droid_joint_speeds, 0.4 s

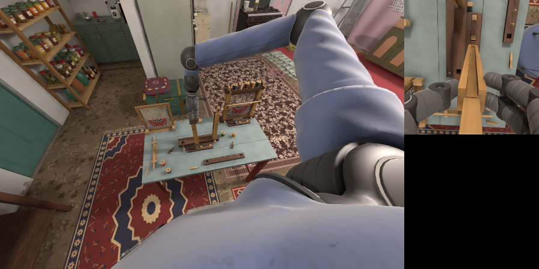R joints 99 43 -111 114 -72 0 -8, 690 -211 370, 0 4 -100, -98 21 1, 27, tips 0 -25 176, 15 24 177, -15 24 178. Torso joints 910. Base. Head -23 53. Camera 127 -35 996, 54 -23 -81, -40 -92 0

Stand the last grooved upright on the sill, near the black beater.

[0.01, -0.26, 0.05, -0.27, 0.04, 0.12, 0.01, 0.92, 0.000, 0.000, 0.000, 0.000, 0.000, 0.000, 0.000, 0.000, 0.000, -0.014, 0.000, 0.000, 0.000, 0.00, 0.00]
